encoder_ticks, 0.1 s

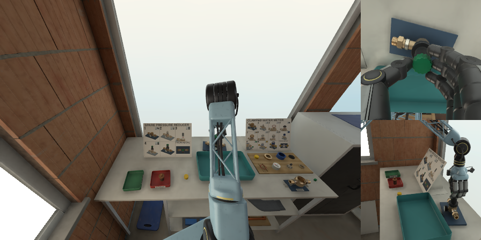R joints 22 42 -20 87 17 54 64, 677 -428 155, 1 0 -100, -36 -93 -1, 34, tips 0 -27 176, 30 20 177, 0 31 179, -30 21 177. Torso joints 546. Camera 23 172 857, 78 -30 -55, -36 -93 0
2294,2527,1819,3036,2244,2661,2775,34,0,-27,176,30,20,177,0,31,179,-30,21,177,546

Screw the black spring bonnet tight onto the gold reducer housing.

2252,2541,1753,3036,2299,2669,3009,19,0,-19,173,30,20,177,0,20,176,-30,22,177,546
